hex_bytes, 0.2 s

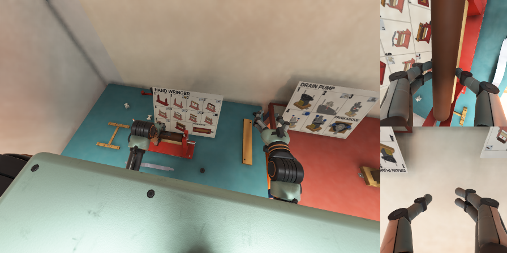R 320 465 310, 17 19 97, -99 6 16, 44, tips 0 -31 146, 12 30 147, -12 30 146. L -163 684 332, 7 93 37, -18 37 -91, 41, tips 0 30 145, 12 -29 146, -12 -28 147. Base. Camera 859, 0 87 49, 100 0 0

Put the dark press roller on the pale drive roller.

800800800800800800A738008008008008008008008008007FF7FB7BF800800800A548008258068007CE8068007CE804800800800
